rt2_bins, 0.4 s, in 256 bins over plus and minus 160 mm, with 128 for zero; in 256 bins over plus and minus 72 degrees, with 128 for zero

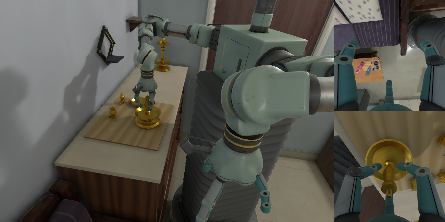R 397 -187 110, 0 0 -100, 26 -97 0, 41, tips 0 -28 147, 25 14 147, -24 14 146. L 358 446 253, 0 0 -100, 0 -100 0, 142, tips 0 82 147, 71 -41 147, -71 -41 147. Base. Camera 557 666 624, -25 -81 -53, -96 27 5

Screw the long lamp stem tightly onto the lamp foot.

0 128 128 128 128 128 212 185 128 130 128 126 127 128 129 127 128 128 128 128 128 128 128 0 128 128 128 128 128 128 128 128 128 128 128 128
